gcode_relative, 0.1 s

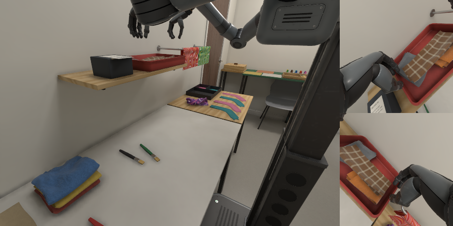R 597 -226 1338, -2 -2 -100, 98 21 -2, 28, tips 17 24 123, 26 69 124, 6 69 124, -15 69 121. L 602 80 1337, -2 0 -100, -97 22 2, 28, tips 17 -25 123, 26 -69 125, 6 -69 124, -15 -69 121. Base. Camera 85 688 1317, 46 -77 -43, -85 -52 2

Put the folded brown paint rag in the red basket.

T1 G91 G1 X-5.6 Y-1.9 Z0.8 A0.0 B-0.4 C0.3 S28.2
T2 G91 G1 X-5.3 Y1.5 Z0.4 A-0.2 B-0.2 C-0.4 S28.1
